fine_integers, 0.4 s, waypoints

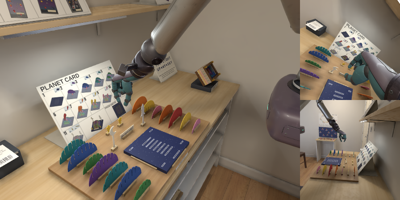R 606 135 257, 6 0 -100, 99 -8 6, 10, tips 15 29 124, 15 63 125, 6 44 74, -10 40 66, -21 39 59. Base. Camera 151 656 632, 48 -74 -48, -84 -55 1
60581,13519,25662,22826,20985,707,972,1530,2875,12404,1536,6342,12491,601,4352,7394,-1006,3987,6617,-2145,3932,5940,0,0,0

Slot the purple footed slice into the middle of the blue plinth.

58934,25965,12927,22881,20460,1108,860,1479,2922,12468,1533,6462,12556,631,4352,7422,-1003,3982,6576,-2155,3933,5943,1,-10,1
